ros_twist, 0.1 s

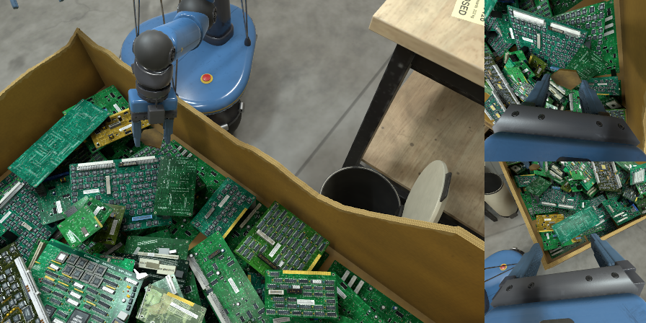R 447 6 828, 41 58 -71, 91 -32 27, 94. L 520 420 705, 38 4 -93, -78 56 -29, 57. Camera 734 884 1484, -33 -30 -89, -62 78 -3

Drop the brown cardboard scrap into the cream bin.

right_twist: {linear: {x: 0.000, y: 0.000, z: 0.000}, angular: {x: 0.00, y: 0.00, z: 0.00}}
right_gripper: {position: 0.094}
left_twist: {linear: {x: -0.134, y: 0.170, z: 0.087}, angular: {x: 0.05, y: -0.20, z: 0.71}}
left_gripper: {position: 0.054}
